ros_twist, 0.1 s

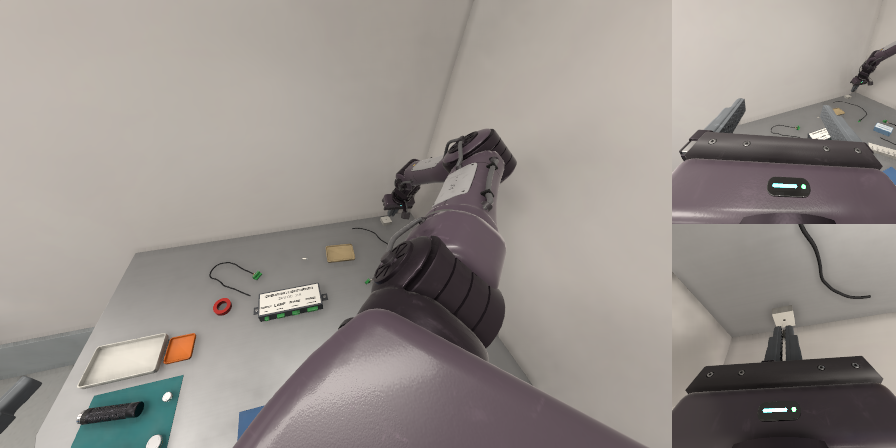R 268 -811 85, 23 -28 -93, 79 61 1, 4. L 463 82 424, 41 -91 -7, -90 -39 -18, 110. Base. Camera 96 -73 708, 37 -62 -69, -86 -52 0

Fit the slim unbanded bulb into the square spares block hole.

right_twist: {linear: {x: 0.033, y: -0.049, z: -0.036}, angular: {x: -0.24, y: -0.14, z: 0.03}}
right_gripper: {position: 0.007}
left_twist: {linear: {x: 0.000, y: 0.000, z: 0.000}, angular: {x: 0.00, y: 0.00, z: 0.00}}
left_gripper: {position: 0.110}
cmd_vel: {linear: {x: 0.000, y: 0.000}, angular: {z: 0.00}}
